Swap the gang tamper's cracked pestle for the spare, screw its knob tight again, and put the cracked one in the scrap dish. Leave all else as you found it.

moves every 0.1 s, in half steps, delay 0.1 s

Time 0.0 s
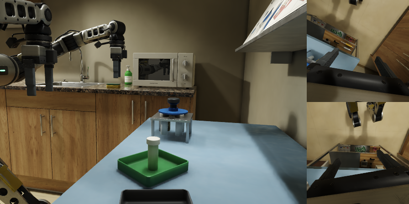C508 R419519418500600500494500600110e408477348 L459511516500600500493500600110e396468549

hold
B504500498
B514500493
B527500487
B540499480
B551499475
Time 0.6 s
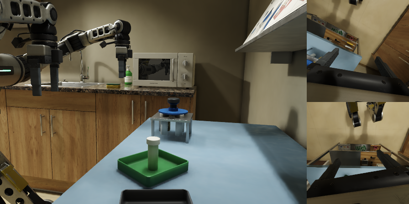C508 R428519416500600500497500600110e414477346 L471511513500600500497500600110e409468548

B558498471
L503502499 B562498469
B563498468
B561499470
B555499473
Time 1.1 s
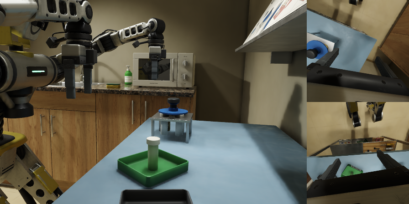C508 R457519406500600500508500600110e435477338 L510511497500600500508500600110e453468539

B546499477
B535499482
L497498501 B522499488
B509500495
hold
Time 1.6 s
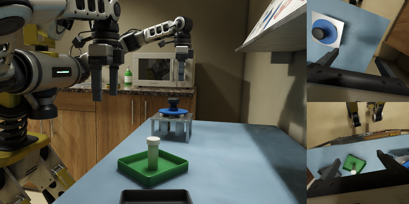C508 R471520400500600500514500599110e445477334 L529511488500600500514500599110e474468533

hold
hold
hold
hold
hold
R511510512501498498500 L498502480500502500500
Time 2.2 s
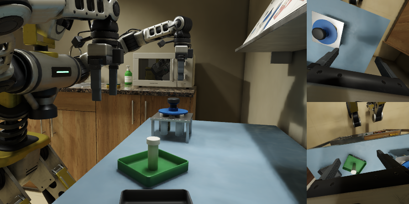C508 R470519400500600500514500599110e445477334 L529511488500600500514500599110e474468534

R521518524503494497460 L494506458500506500460
R524520528505490493460 L489512430500514500460
R522518527506488489460 L483516411500522500460
R522518529508484484470 L474516400500528500486
R525522532509478480500 L468514399500530500500e516492442
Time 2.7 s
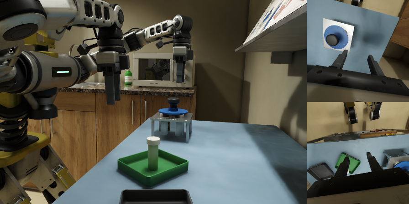C508 R476524407508600505504495600040e449479337 L525514469500600500529500596058e479468524

R530524540511472474500 L466516405500528500500e513492445
R536528549513468470500 L468520417500524500500e511496451
R535528551511468468500 L477526445500514500500
R532526547509468469500 L488528473
R528522542506472470500 L496518492
